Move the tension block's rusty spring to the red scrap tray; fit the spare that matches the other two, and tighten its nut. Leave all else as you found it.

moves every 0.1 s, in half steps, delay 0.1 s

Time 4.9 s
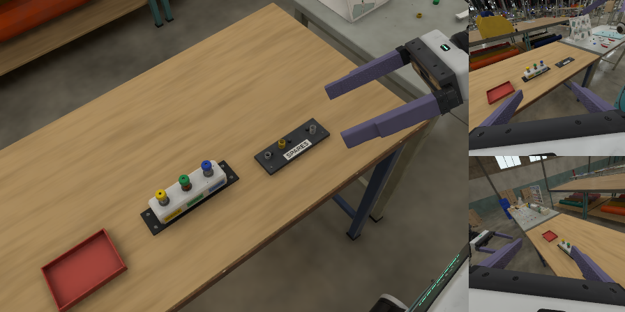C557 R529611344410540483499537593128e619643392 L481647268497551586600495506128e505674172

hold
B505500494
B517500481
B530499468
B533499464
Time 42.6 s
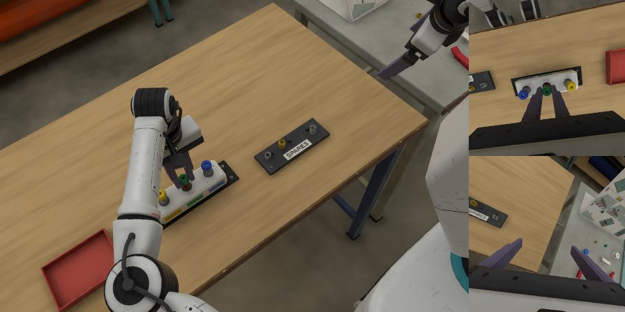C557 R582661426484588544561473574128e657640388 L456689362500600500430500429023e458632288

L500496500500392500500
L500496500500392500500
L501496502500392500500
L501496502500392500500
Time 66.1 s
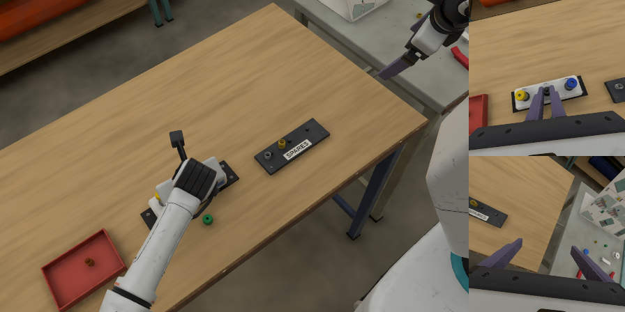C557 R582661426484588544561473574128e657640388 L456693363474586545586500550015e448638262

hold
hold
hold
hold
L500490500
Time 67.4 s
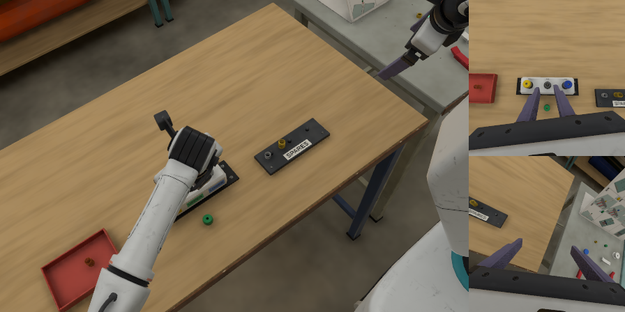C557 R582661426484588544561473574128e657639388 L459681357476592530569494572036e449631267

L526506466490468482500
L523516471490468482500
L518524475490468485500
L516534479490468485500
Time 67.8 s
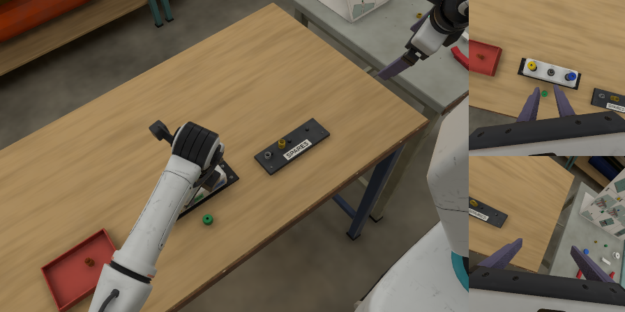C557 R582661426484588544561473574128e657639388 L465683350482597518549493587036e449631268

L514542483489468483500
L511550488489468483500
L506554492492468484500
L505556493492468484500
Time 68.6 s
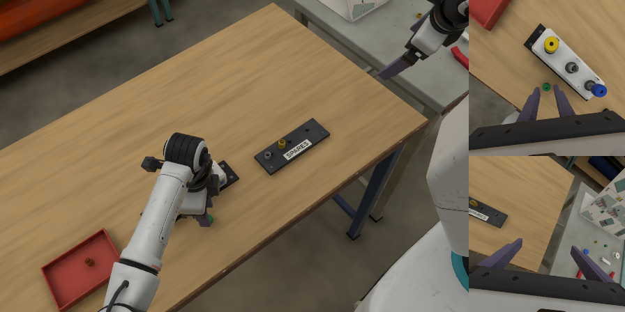C557 R582661427484588544561473574128e657639388 L468702346499600500506500600036e451640272

L500502500500498500500
hold
hold
hold
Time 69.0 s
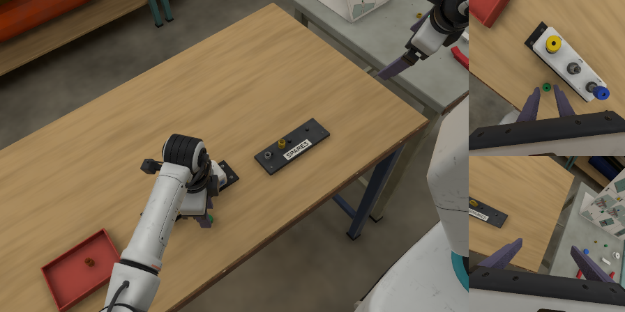C557 R582661426484588544561473574128e657639388 L468702346500600500504500600036e451641273

L500512500
L500524500
L500528500
L500526500
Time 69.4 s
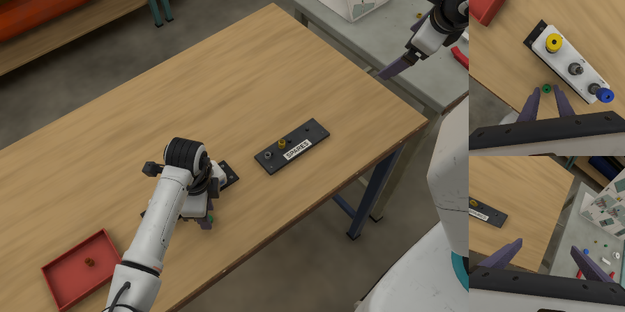C557 R582661426484588544561473574128e657639388 L468706346500600500504500600036e451642272

L500520500
L500510500
L500504500
hold
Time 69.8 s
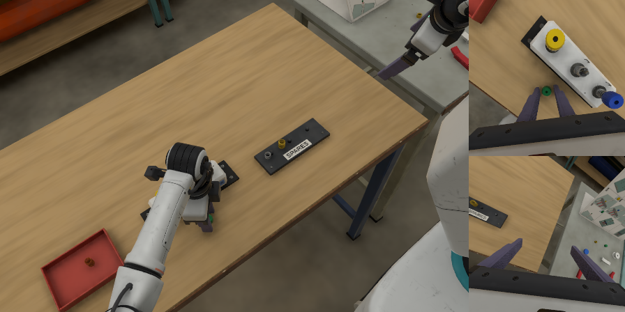C557 R582661426484588544561473574128e657639388 L468709346500600500504500600036e451643272

hold
L500500500500500500464
hold
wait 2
L500498500500498500500
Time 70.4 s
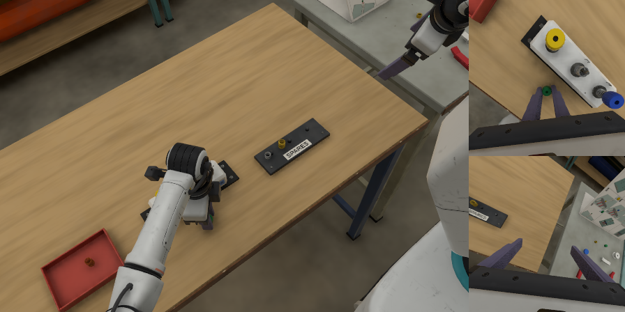C557 R582661426484588544561473574128e657639388 L468709346500600500504500600024e452644272

L500482500500494500500
L500464500500488500500e497480500
L500450500500478500500e497470503
L500442500500468500500
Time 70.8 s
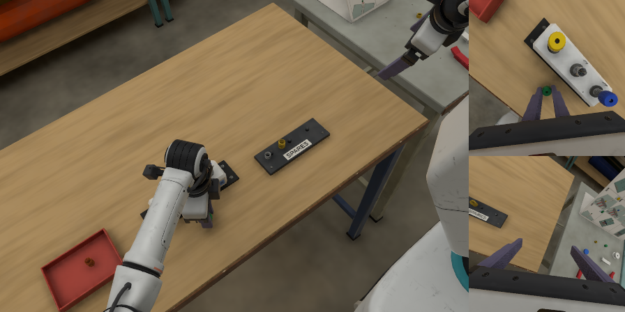C557 R582661426484588544561473574128e657640388 L468704346500600500498500600023e451640272

L500438500499464498500
L500438500499464498500
L498438504500466500500
L495442507500466500500
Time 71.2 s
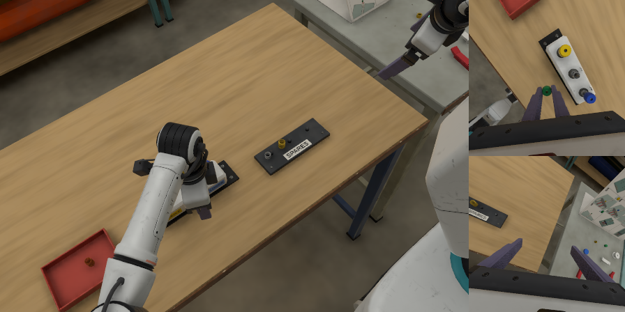C557 R582661426484588544561473574128e657640388 L468692346500600500474500597023e451635273

L492450512500464500500
L487458519500464500500
L483470524500464500500
L477478529500464500500
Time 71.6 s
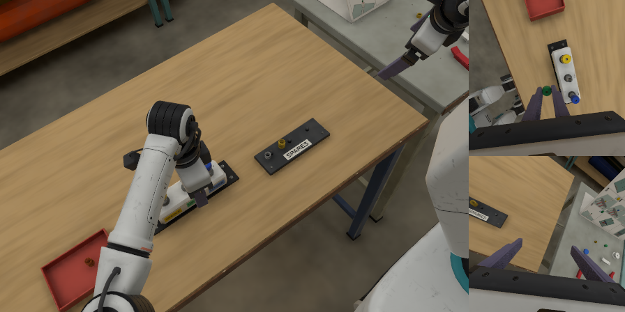C557 R582661426484588544561473574128e657640388 L466681348500600500450500586023e452630276

L471488537498466501500
L467496542501466502500
L470506543501464502500
L472514538501464502500
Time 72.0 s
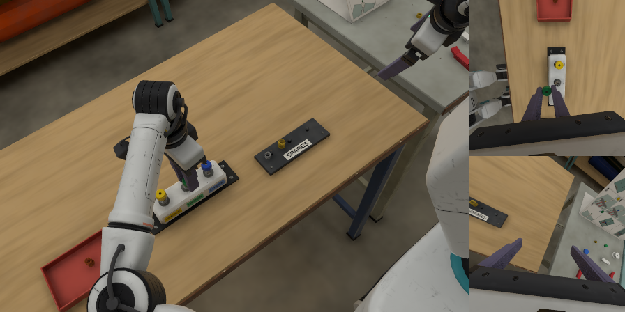C557 R582661426484588544561473574128e657640388 L461678356500600500428500570023e456628283

L479526528501466502500
L487534516501470502500
L495530507501480502500
L498518501500488500500
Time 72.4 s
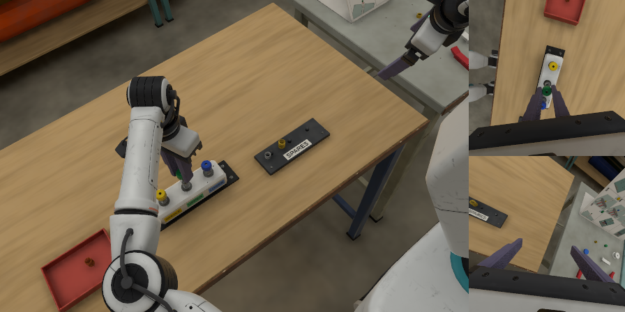C557 R582661426484588544561473574128e657640388 L456683362500600500413500549023e459629288

hold
L500502500
hold
hold
L500508500
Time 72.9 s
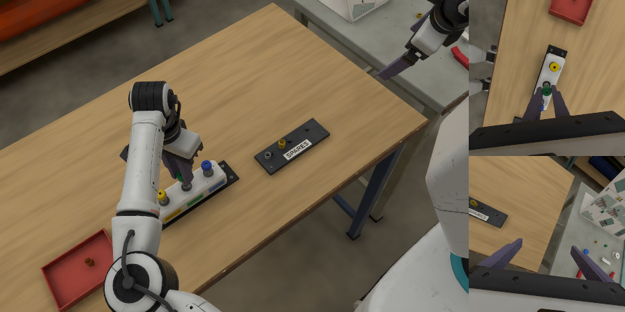C557 R582661426484588544561473574128e657640388 L456685362500600500411500545023e459630288

L502516499
L500518497
L499514498500508500500
L500510500500544500500
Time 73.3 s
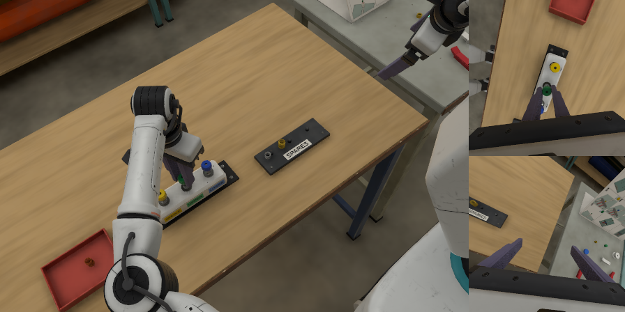C557 R582661426484588544561473574128e657640388 L456688362500600500411500545023e458632288

L500504500500582500500
L500502500500602500500
L500502500500606500500
L498502501500606500500
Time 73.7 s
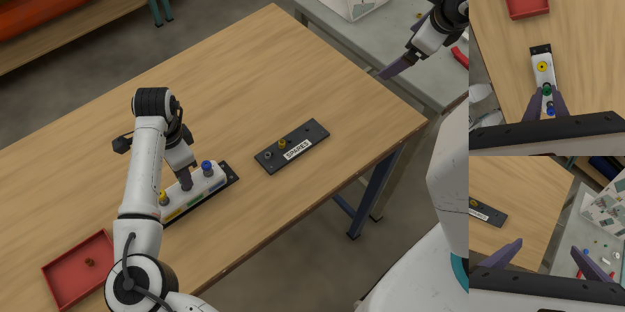C557 R582661426484588544561473574128e657640388 L456689362500600500453500588023e458632288

L498502501500606500500
L498502501500606500500
L498502501500606500500
L498502501500606500500
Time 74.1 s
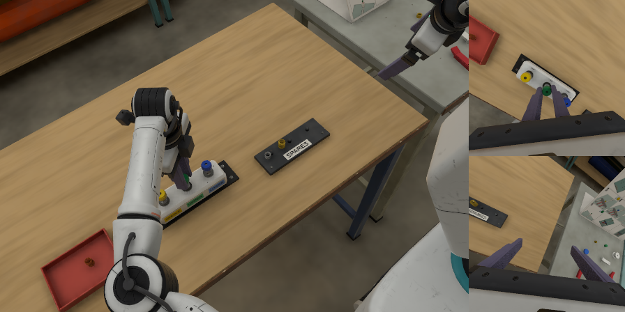C557 R582661426484588544561473574128e657640388 L456689362500600500531500595023e458632288

L498502501500606500500
L498502501500604500500
L498502501500604500500
L500502503500606500500
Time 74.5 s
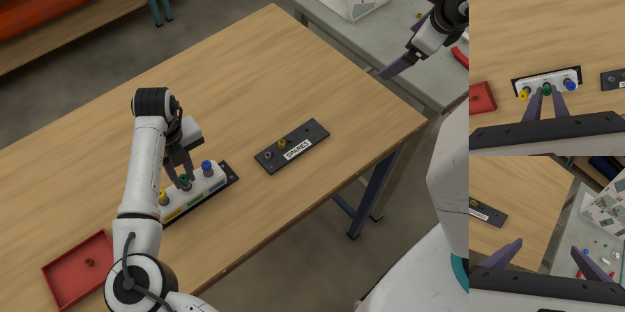C557 R582661426484588544561473574128e657640388 L456689362500600500589500545023e458631288

L500502503500606500500
L500502503502606499500
L500502503502606499500
L500502503500606500500
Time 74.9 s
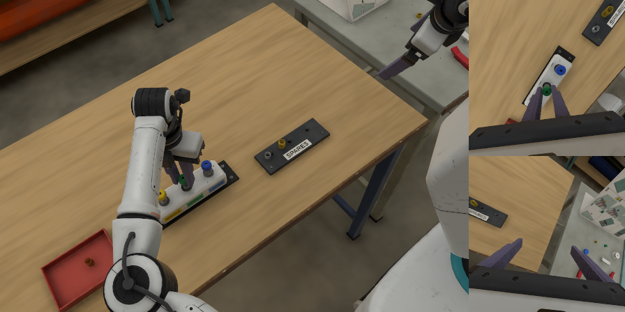C557 R582661426484588544561473574128e657640388 L456689362500600500595500468023e458631288

L500502503500606500500
L501502502502606499500
L501502502500606500500
L501502502500606500500
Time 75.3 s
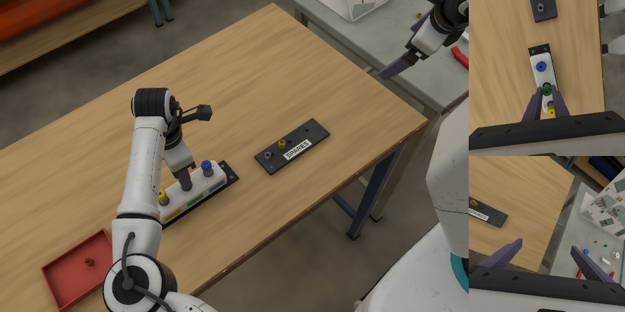C557 R582661426484588544561473574128e657640388 L456689362500600500534500406023e458631288

L501502502500606500500
L501502502500606500500
L501502502500606500500
L501502502500606500500
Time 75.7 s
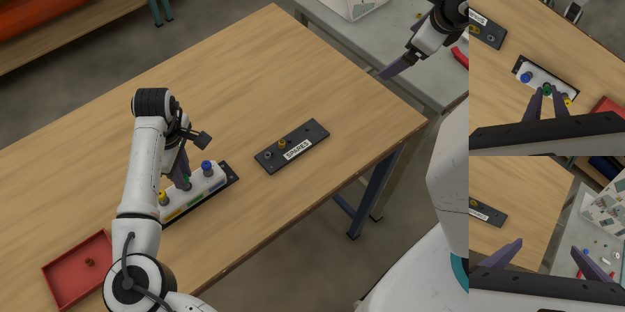C557 R582661426484588544561473574128e657640388 L456689362500600500466500406023e458631288

L501502502500606500500
L500502500500606500500
L500502500500600500500
L500502500500562500500
